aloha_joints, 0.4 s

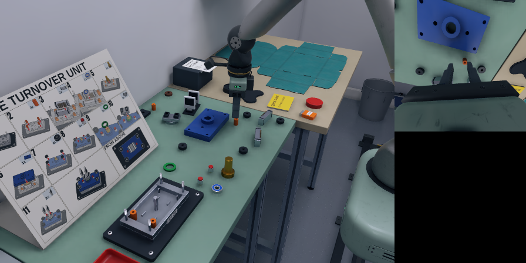R joints 24 31 15 111 -11 40 -24, 509 -99 919, 0 0 -100, 37 -93 0, 33. Torso joints 536. Base. Camera 157 808 1467, 39 -74 -54, -88 -48 1
[0.417, 0.537, 0.257, 1.933, -0.199, 0.699, -0.422, 0.30, 0.536, 0.000, 0.000, 0.000]

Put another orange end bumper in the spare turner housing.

[0.431, 0.566, 0.241, 1.924, -0.199, 0.677, -0.419, 0.30, 0.536, 0.000, 0.000, 0.000]
